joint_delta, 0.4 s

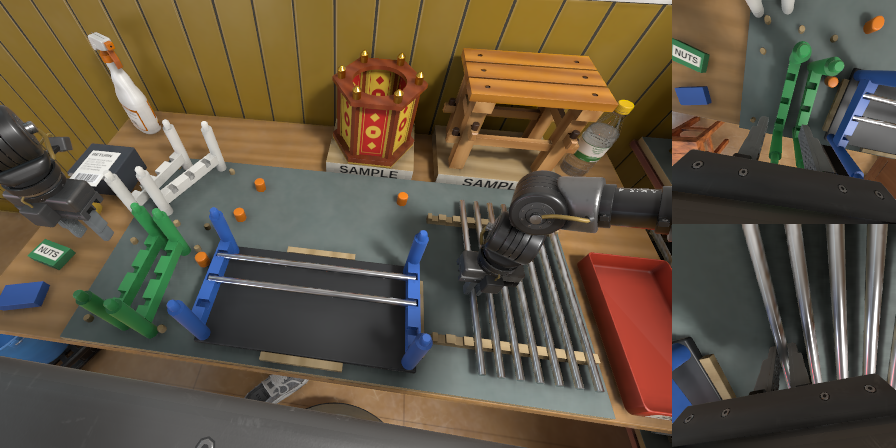R joints 79 32 -113 100 -63 -14 -25, 466 -245 46, 0 0 -100, 2 -100 0, 13. L joints 114 76 -120 117 -81 1 -49, 385 500 230, 0 1 -100, 1 -100 -1, 43. Torso joints 851. Base. Head 9 54. Camera 122 11 717, 58 9 -81, 15 -99 0

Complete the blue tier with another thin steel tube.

R546514519555454524542487 L500501500501500500500500
